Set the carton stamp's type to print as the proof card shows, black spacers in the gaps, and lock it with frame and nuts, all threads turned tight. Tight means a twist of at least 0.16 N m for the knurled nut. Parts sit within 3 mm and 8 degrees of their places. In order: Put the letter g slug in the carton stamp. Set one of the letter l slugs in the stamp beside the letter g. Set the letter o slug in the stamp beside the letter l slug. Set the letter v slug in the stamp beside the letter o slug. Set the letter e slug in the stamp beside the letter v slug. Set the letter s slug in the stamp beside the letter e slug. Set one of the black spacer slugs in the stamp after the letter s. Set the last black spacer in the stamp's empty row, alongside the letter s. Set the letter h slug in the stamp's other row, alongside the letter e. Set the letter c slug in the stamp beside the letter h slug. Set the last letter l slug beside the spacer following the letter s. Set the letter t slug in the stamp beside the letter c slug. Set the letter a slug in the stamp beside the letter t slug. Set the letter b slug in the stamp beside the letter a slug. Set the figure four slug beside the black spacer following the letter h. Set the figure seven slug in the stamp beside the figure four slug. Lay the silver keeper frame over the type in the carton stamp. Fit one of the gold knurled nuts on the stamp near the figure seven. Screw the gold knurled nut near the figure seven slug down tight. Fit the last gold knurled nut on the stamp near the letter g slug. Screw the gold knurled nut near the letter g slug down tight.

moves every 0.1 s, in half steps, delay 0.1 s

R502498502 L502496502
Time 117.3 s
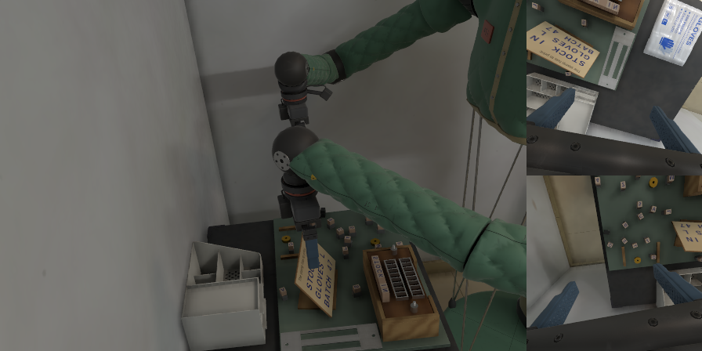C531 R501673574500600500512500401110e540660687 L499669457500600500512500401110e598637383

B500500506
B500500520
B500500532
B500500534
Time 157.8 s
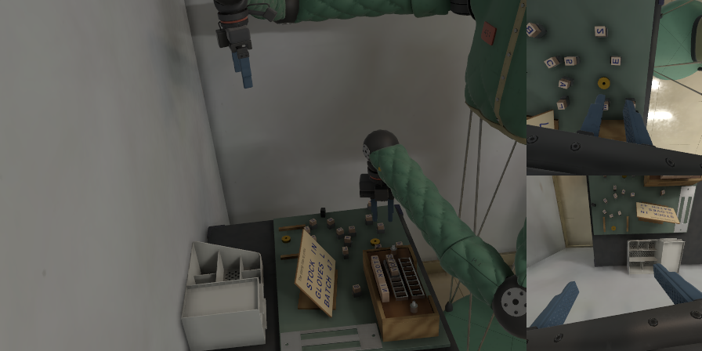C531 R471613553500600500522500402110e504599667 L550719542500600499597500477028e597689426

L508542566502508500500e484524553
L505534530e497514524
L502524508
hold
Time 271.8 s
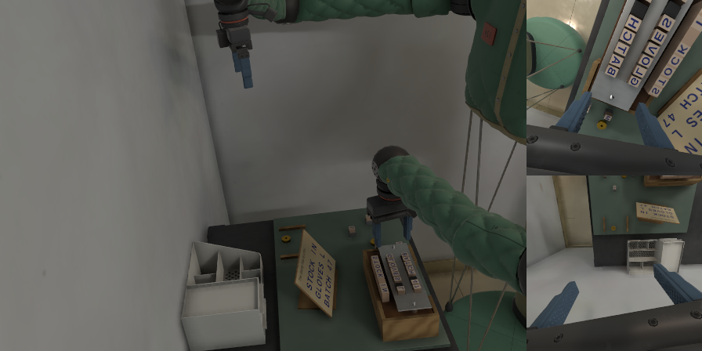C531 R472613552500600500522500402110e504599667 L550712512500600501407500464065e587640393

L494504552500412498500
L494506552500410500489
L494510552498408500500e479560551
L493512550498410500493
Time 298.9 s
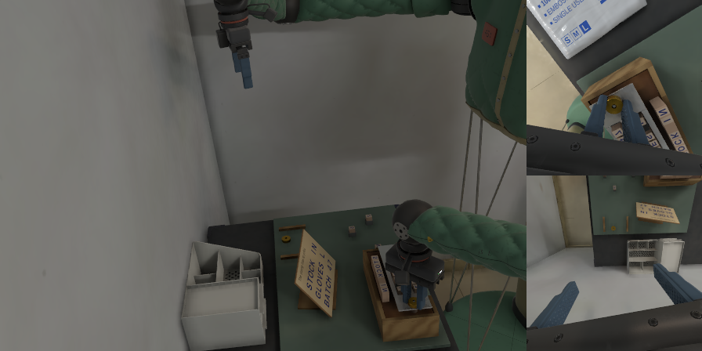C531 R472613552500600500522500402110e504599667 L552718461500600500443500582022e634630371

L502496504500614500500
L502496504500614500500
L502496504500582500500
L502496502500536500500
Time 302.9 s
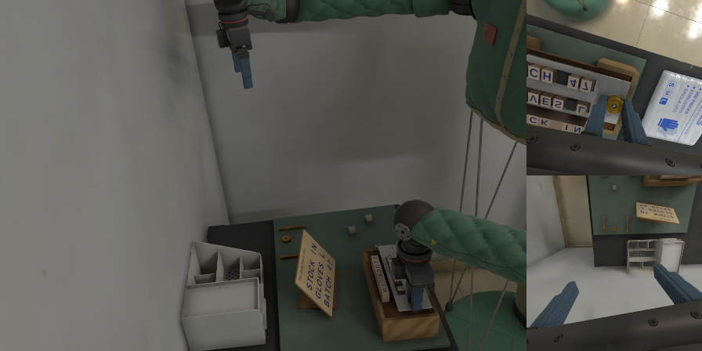C531 R472613552500600500522500402110e504599667 L552718461500600501496501400023e641641373

L502498502500614500500e480484497
L502498504500612500500
L502498504500612500500
L502498504500612502500
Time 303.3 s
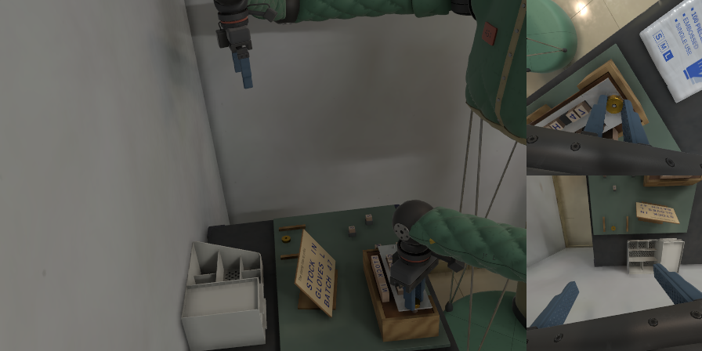C531 R472613552500600500522500402110e504599667 L552718461500600500416501446023e638636372

L502498504500612502500
L502498502500612500500e480486499
L502498504500612500500
L502498504500612500500
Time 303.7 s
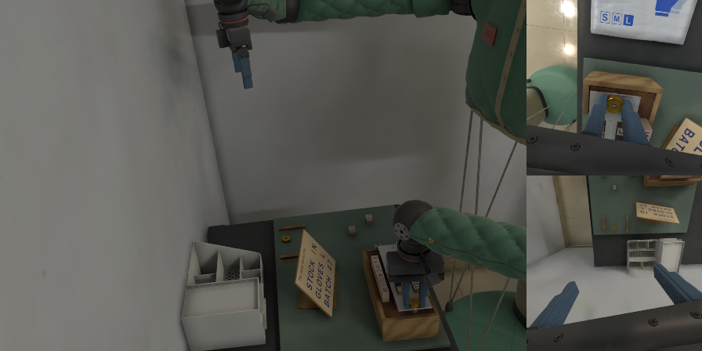C531 R472613552500600500522500402110e504599667 L552718461500600500402500519022e636634371

L502498504500610500500
L502498502500610500500
L502498502500602500500e482486499
L502498502500564500500
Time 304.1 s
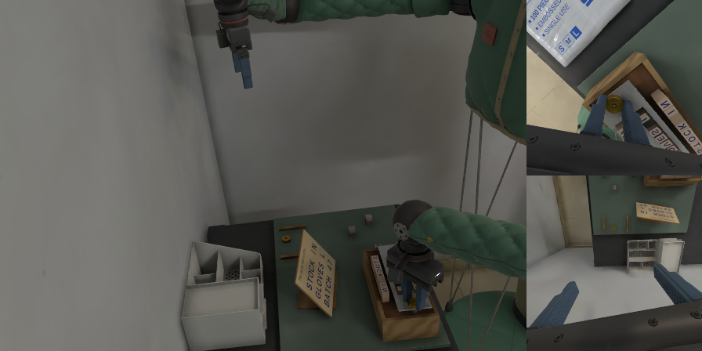C531 R472613552500600500522500402110e504599667 L553718461500600500447500585024e634631371

L502498502500524500500
hold
hold
L500498502500514500500
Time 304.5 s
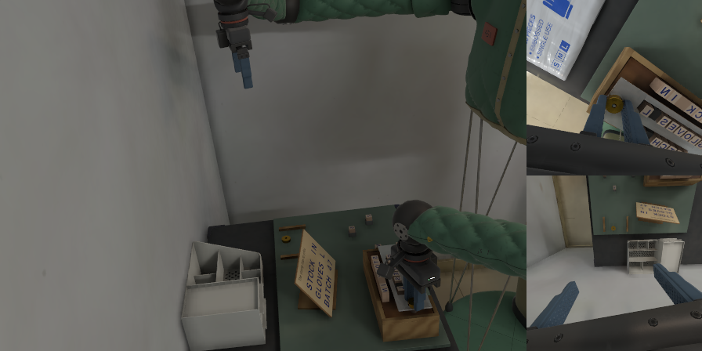C531 R472613552500600500522500402110e504599667 L553718461500600500463500593024e633629371

L500498502500528500500
L502496502500546502500
L502496504500562502500
L502496502500570500500
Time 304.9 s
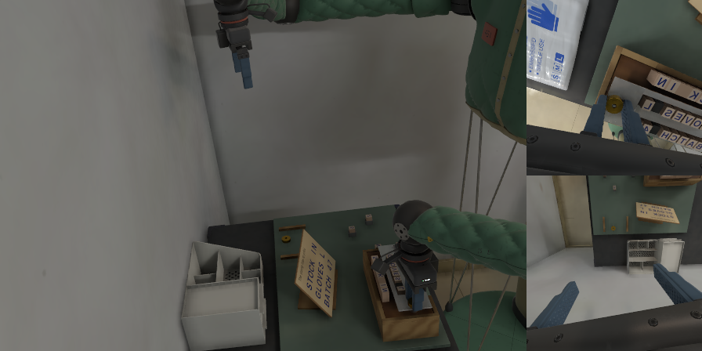C531 R472613552500600500522500402110e504599667 L553718461500600500496500600023e633628370

L500496502500568500500
L500496502500546500500
hold
hold
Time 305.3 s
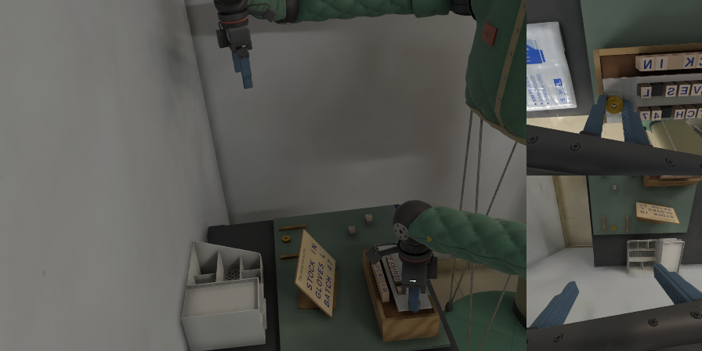C531 R472613552500600500522500402110e504599667 L552718461500600500527500596024e632627370

L502498502500502500510
L502498502500502500508
hold
hold
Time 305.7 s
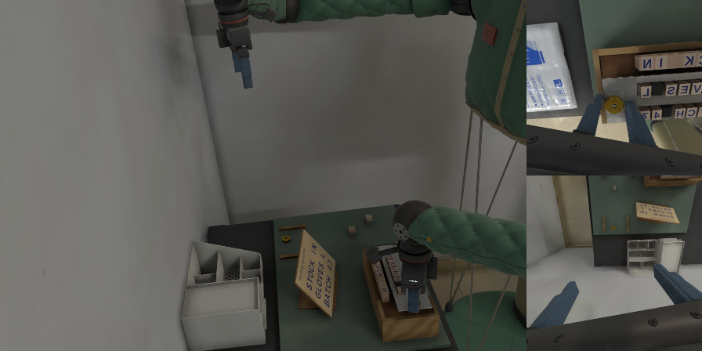C531 R472613552500600500522500402110e504599667 L552718461500600500528500596032e632627370

L502494502
L502482502
L498466506498498502500
L483448525498490502500
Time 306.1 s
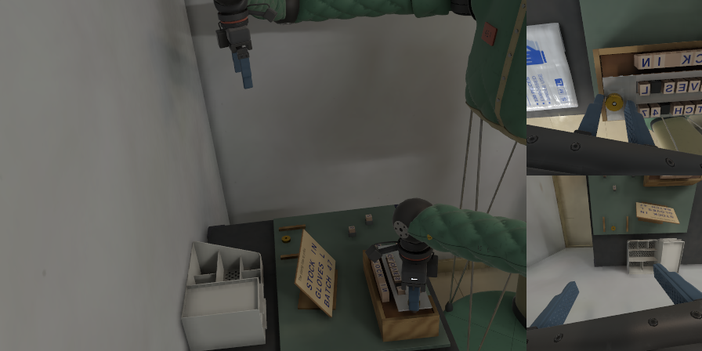C531 R472613552500600500522500402110e504599667 L552715461500600500527500596032e632626370

L467438549500478500500e438506516
L450454573500456498500e407526531
L435474590500432500503e387546547
L429492600500418500500
